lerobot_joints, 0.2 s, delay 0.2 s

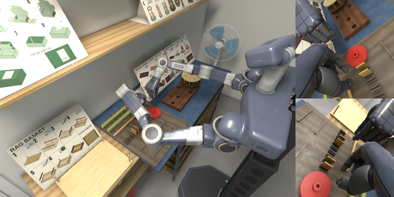R joints 10 80 -63 45 95 -82 -59, 601 -2 200, 0 0 -100, 0 100 0, 6, tips 15 32 124, 16 61 126, 6 44 74, -10 40 66, -22 39 59. L joints 27 84 -72 47 108 -86 -71, 602 138 200, 0 0 -100, 0 100 0, 6, tips 15 -32 124, 15 -62 125, 7 -44 74, -10 -40 66, -21 -39 60. Torso joints 629. Base. Camera 80 720 990, 46 -58 -67, -79 -61 -2
{"right_j1.pos": 10.0, "right_j2.pos": 80.3, "right_j3.pos": -62.6, "right_j4.pos": 45.2, "right_j5.pos": 94.8, "right_j6.pos": -82.1, "right_j7.pos": -59.0, "right_grip.pos": 6, "right_thumb_x.pos": 15.0, "right_thumb_y.pos": 32.0, "right_thumb_z.pos": 124.5, "right_index_x.pos": 15.5, "right_index_y.pos": 61.4, "right_index_z.pos": 125.7, "right_middle_x.pos": 6.2, "right_middle_y.pos": 43.9, "right_middle_z.pos": 73.8, "right_ring_x.pos": -9.9, "right_ring_y.pos": 40.2, "right_ring_z.pos": 66.0, "right_little_x.pos": -21.7, "right_little_y.pos": 39.4, "right_little_z.pos": 59.2, "left_j1.pos": 26.7, "left_j2.pos": 83.6, "left_j3.pos": -72.4, "left_j4.pos": 47.1, "left_j5.pos": 108.2, "left_j6.pos": -85.8, "left_j7.pos": -70.7, "left_grip.pos": 6, "left_thumb_x.pos": 15.1, "left_thumb_y.pos": -32.2, "left_thumb_z.pos": 124.2, "left_index_x.pos": 15.3, "left_index_y.pos": -61.8, "left_index_z.pos": 125.2, "left_middle_x.pos": 6.6, "left_middle_y.pos": -43.9, "left_middle_z.pos": 73.8, "left_ring_x.pos": -9.5, "left_ring_y.pos": -39.9, "left_ring_z.pos": 65.5, "left_little_x.pos": -21.4, "left_little_y.pos": -39.1, "left_little_z.pos": 59.5, "t1.pos": 629.5, "forward.pos": 0.0, "left.pos": 0.0, "turn_left.pos": 0.0}

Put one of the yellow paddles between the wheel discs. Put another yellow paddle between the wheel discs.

{"right_j1.pos": 10.2, "right_j2.pos": 80.2, "right_j3.pos": -62.5, "right_j4.pos": 45.1, "right_j5.pos": 94.8, "right_j6.pos": -82.1, "right_j7.pos": -59.2, "right_grip.pos": 5, "right_thumb_x.pos": 15.7, "right_thumb_y.pos": 32.3, "right_thumb_z.pos": 124.4, "right_index_x.pos": 15.4, "right_index_y.pos": 60.9, "right_index_z.pos": 125.7, "right_middle_x.pos": 6.2, "right_middle_y.pos": 43.9, "right_middle_z.pos": 74.0, "right_ring_x.pos": -10.0, "right_ring_y.pos": 40.2, "right_ring_z.pos": 65.6, "right_little_x.pos": -21.5, "right_little_y.pos": 39.4, "right_little_z.pos": 59.3, "left_j1.pos": 26.4, "left_j2.pos": 83.7, "left_j3.pos": -72.4, "left_j4.pos": 46.9, "left_j5.pos": 108.2, "left_j6.pos": -85.8, "left_j7.pos": -70.6, "left_grip.pos": 6, "left_thumb_x.pos": 15.2, "left_thumb_y.pos": -32.3, "left_thumb_z.pos": 124.0, "left_index_x.pos": 15.1, "left_index_y.pos": -61.9, "left_index_z.pos": 125.1, "left_middle_x.pos": 6.6, "left_middle_y.pos": -43.9, "left_middle_z.pos": 73.9, "left_ring_x.pos": -9.5, "left_ring_y.pos": -39.8, "left_ring_z.pos": 65.5, "left_little_x.pos": -21.2, "left_little_y.pos": -39.1, "left_little_z.pos": 59.6, "t1.pos": 629.5, "forward.pos": -0.8, "left.pos": 75.9, "turn_left.pos": 0.0}
